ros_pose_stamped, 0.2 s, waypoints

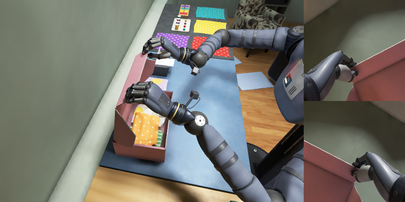R 703 11 1157, 92 21 -32, 33 0 94, 0, tips 15 44 123, 22 56 124, 5 55 125, -13 55 121, -28 55 109. L 700 235 1159, 93 -20 -32, -32 1 -95, 0, tips 15 -40 123, 22 -53 125, 4 -51 125, -12 -51 121, -28 -49 110. Base. Camera 551 648 1588, 14 -66 -73, -98 -19 -1
right_pose: {position: {x: 0.7034, y: 0.0109, z: 1.1575}, orientation: {x: 0.530, y: 0.615, z: 0.469, w: 0.346}}
right_gripper: {position: 0.0000}
right_thumb: {thumb_x: 0.0154, thumb_y: 0.0435, thumb_z: 0.1226}
right_index: {index_x: 0.0221, index_y: 0.0557, index_z: 0.1244}
right_middle: {middle_x: 0.0051, middle_y: 0.0552, middle_z: 0.1246}
right_ring: {ring_x: -0.0133, ring_y: 0.0553, ring_z: 0.1213}
right_little: {little_x: -0.0280, little_y: 0.0546, little_z: 0.1089}
left_pose: {position: {x: 0.7000, y: 0.2351, z: 1.1588}, orientation: {x: -0.529, y: 0.616, z: -0.466, w: 0.351}}
left_gripper: {position: 0.0000}
left_thumb: {thumb_x: 0.0155, thumb_y: -0.0400, thumb_z: 0.1232}
left_index: {index_x: 0.0218, index_y: -0.0526, index_z: 0.1248}
left_middle: {middle_x: 0.0043, middle_y: -0.0509, middle_z: 0.1253}
left_ring: {ring_x: -0.0117, ring_y: -0.0508, ring_z: 0.1212}
left_little: {little_x: -0.0276, little_y: -0.0486, little_z: 0.1096}
base: {forward: 0.0000, left: 0.0000, turn_left: 0.000}

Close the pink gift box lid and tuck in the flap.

right_pose: {position: {x: 0.7051, y: 0.0142, z: 1.1487}, orientation: {x: 0.523, y: 0.612, z: 0.475, w: 0.355}}
right_thumb: {thumb_x: 0.0199, thumb_y: 0.0716, thumb_z: 0.1076}
right_index: {index_x: 0.0199, index_y: 0.0384, index_z: 0.1159}
right_middle: {middle_x: 0.0051, middle_y: 0.0439, middle_z: 0.1187}
right_ring: {ring_x: -0.0119, ring_y: 0.0476, ring_z: 0.1177}
right_little: {little_x: -0.0279, little_y: 0.0547, little_z: 0.1089}
left_pose: {position: {x: 0.7042, y: 0.2360, z: 1.1480}, orientation: {x: -0.528, y: 0.609, z: -0.471, w: 0.357}}
left_thumb: {thumb_x: 0.0174, thumb_y: -0.0710, thumb_z: 0.1072}
left_index: {index_x: 0.0198, index_y: -0.0360, index_z: 0.1169}
left_middle: {middle_x: 0.0051, middle_y: -0.0372, middle_z: 0.1172}
left_ring: {ring_x: -0.0106, ring_y: -0.0417, ring_z: 0.1163}
left_little: {little_x: -0.0276, little_y: -0.0485, little_z: 0.1095}
